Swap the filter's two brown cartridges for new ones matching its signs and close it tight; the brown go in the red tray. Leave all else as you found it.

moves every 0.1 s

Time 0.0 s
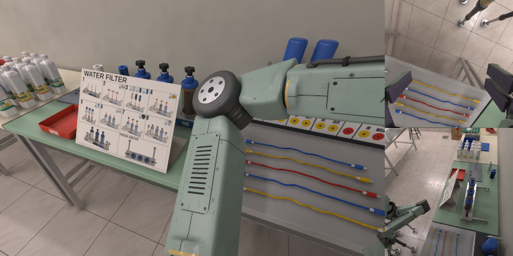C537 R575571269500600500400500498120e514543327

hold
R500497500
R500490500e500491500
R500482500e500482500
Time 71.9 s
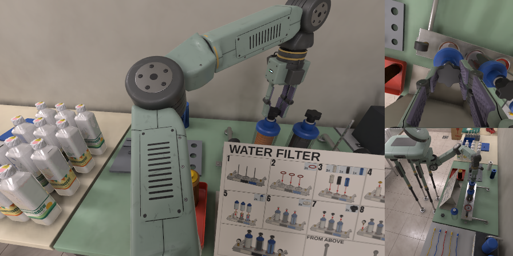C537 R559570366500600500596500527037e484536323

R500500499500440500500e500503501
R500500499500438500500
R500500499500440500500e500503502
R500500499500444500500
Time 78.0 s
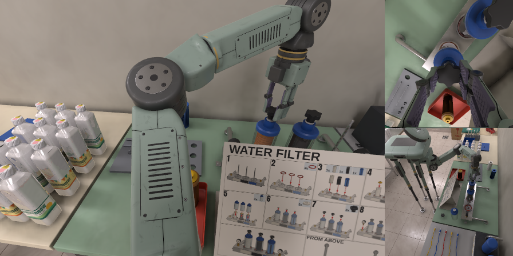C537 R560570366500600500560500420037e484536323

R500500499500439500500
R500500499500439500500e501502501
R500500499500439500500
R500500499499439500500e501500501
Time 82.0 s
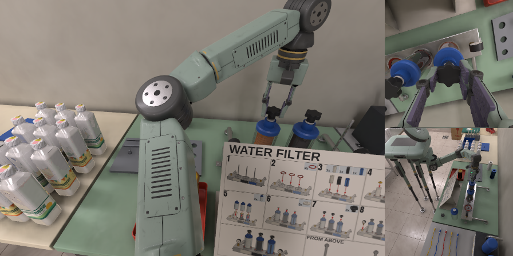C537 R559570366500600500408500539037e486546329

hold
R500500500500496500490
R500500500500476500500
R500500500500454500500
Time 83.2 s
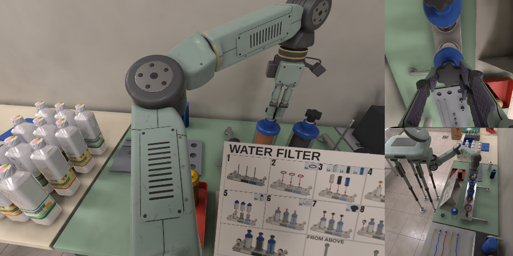C537 R560570366500600500488500401037e484536323

R500498500500442500500e501502502
R500498499500442500500
R500498499500441500500e501502501
R500498499500442500500
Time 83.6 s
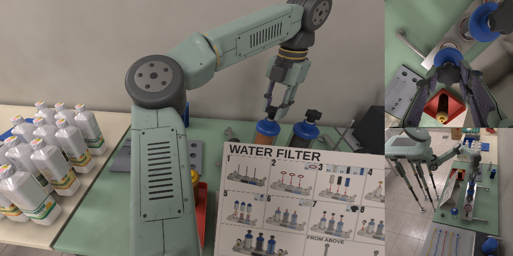C537 R560570366500600500567500426037e484536323

R500498499500441500500e501502502
R500498499500442500500e500501501
R500498499500442500500e501500500
R500498499500443500500e501500500
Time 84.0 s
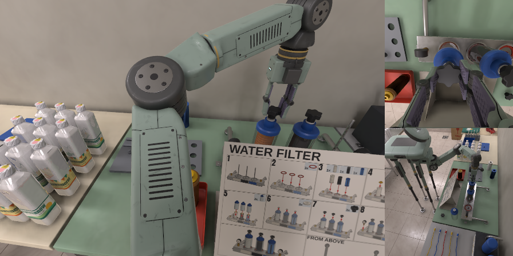C537 R560570366500600500600500504037e485536323

R500498499500443500500
R500497499500441500500e500499500
R500497499500441500500e501501501
R500499500500445500500e501505503
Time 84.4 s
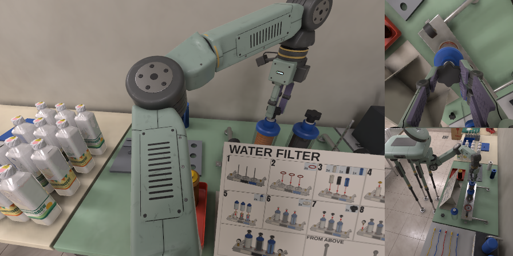C537 R559569366500600500562500578037e485536323

R500500500499467500500
R500501500499488500500
R500501500500498500500
hold
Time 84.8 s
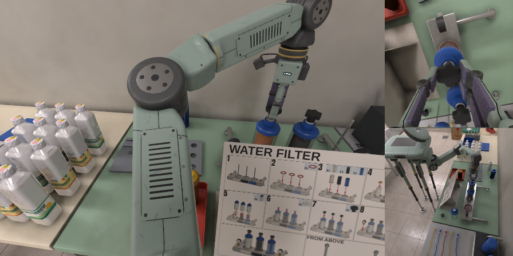C537 R560569366500600500537500593037e485536324

R500497500
R499486502500502500500
R499475505500506500500
R499479512500513500500
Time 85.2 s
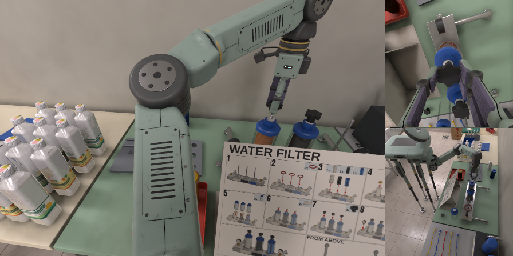C537 R559564367500600500540500592037e487534323

R499494520500521500500
R497515528500528500500
R496530532501533500500
R497539533501534500500
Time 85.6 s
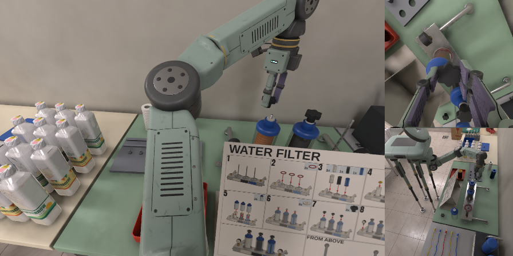C537 R558568378500600499572500569037e491540327

R497542532501533500500
R498545528501529500500
R498548524501526500500
R498550519501521500500
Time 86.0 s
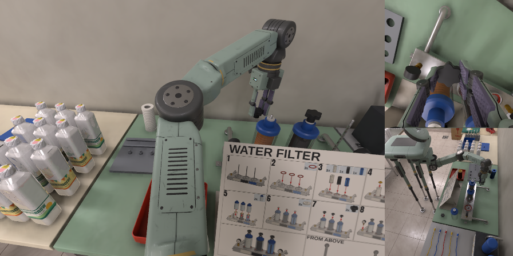C537 R557587390500600500595500532037e493551331

R498551515500516500500
R498552510500510500500
R499553505500506500500
R500552502
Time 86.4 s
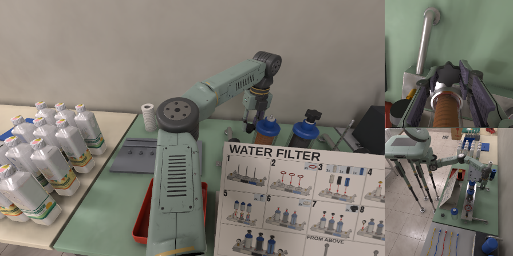C537 R556610395499600500599501515037e491562334

R500549500
R500541500
R500530500
R500515500
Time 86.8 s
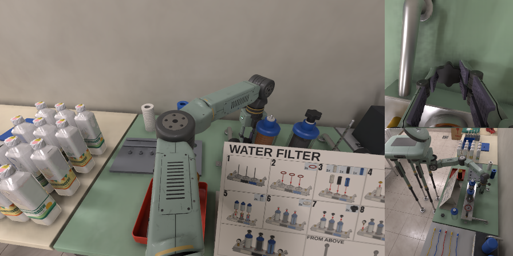C537 R556628395499600500599501515037e489571336

hold
hold
R500501500500500500513
hold
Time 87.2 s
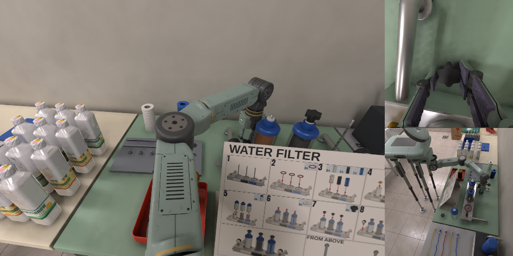C537 R556629395500600500599500515037e488571336

hold
hold
hold
hold
